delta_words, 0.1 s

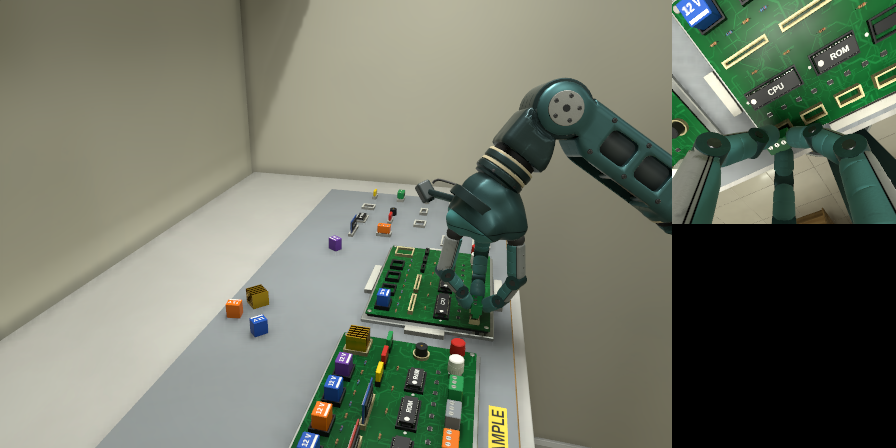R 179 332 559, 0 100 0, 97 0 25, 10, tips 0 -14 152, 10 6 150, -12 7 152. Base. Camera 388, 0 38 92, 100 0 0

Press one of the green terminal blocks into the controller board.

R up 1 away 3 tipnear 4 tipleft 1 close 10t499517490i489494494m518483486 B500500500
